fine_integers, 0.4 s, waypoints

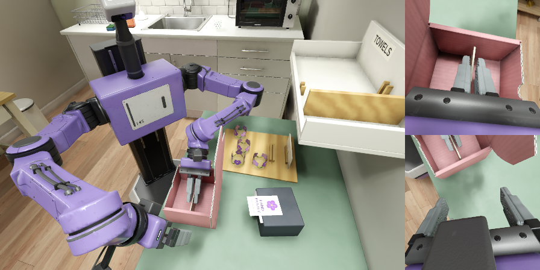R 615 -178 949, -9 42 -90, 87 47 14, 94. L 532 -64 845, 53 -55 -64, -72 -70 0, 13. Base. Camera 838 -204 1418, -62 39 -68, 58 82 -6
61506,-17843,94858,-14005,-24376,-4730,9400,53217,-6361,84498,23810,-10028,11081,1271,0,0,0

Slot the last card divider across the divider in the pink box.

61509,-17838,94854,-14004,-24376,-4729,9400,50441,-4776,88661,23738,-10197,10560,2371,1,0,0
